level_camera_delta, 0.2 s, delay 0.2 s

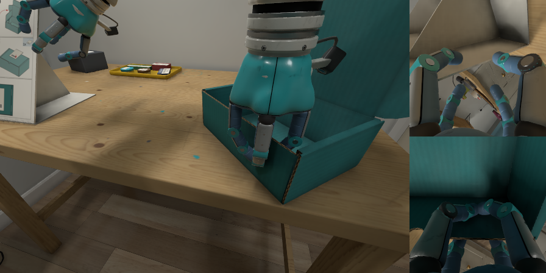R 72 149 184, 4 100 3, -31 4 -95, 0, tips 0 -6 121, 7 0 121, 0 7 123, -7 0 123. L -334 40 419, -82 57 -11, 53 81 23, 53, tips 0 33 123, 33 0 123, 0 -33 123, -34 0 123. Base. Head 9 33. Camera 193, 0 55 84, 100 0 0

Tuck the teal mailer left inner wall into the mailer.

R500500500500500500507t500496500i503500500m500504500r496500500 L468522496500500500484t500491500i492500500m500508500r507500500 B500500500
